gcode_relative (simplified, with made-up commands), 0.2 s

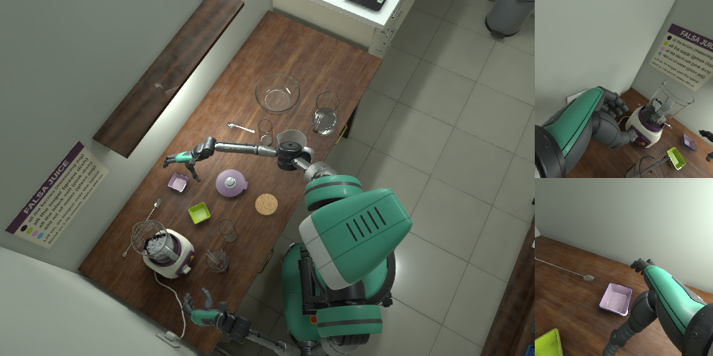R 634 -459 87, 25 46 -85, 88 -48 1, 96, tips 15 -36 107, 21 129 107, 4 130 108, -13 130 105, -31 125 83. L 527 78 303, 29 -79 -54, -94 -34 0, 38, tips 15 -20 124, 21 -73 126, 4 -74 126, -13 -74 122, -28 -76 110. Base. Camera 237 266 1794, 1 -37 -93, -100 6 -4

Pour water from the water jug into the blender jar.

T1 G91 G1 X-35.9 Y-9.6 Z27.8 A0.8 B-1.7 C-2.3 S96.0
